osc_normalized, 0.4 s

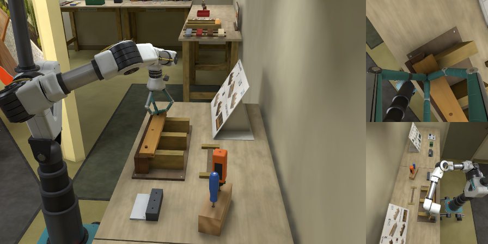R 443 245 91, 0 0 -100, 47 -88 0, 3, tips 0 -8 167, 7 4 167, -7 4 167. Base. Camera 639 -1232 815, -5 89 -45, 100 4 -2

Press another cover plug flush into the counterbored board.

[-0.001, 0.000, -0.040, 0.000, 0.000, 0.000, 0.95, 0.000, 0.000, 0.000, 0.000, 0.000, 0.000, 0.000, 0.000, 0.000, 0.000, 0.000, 0.000]
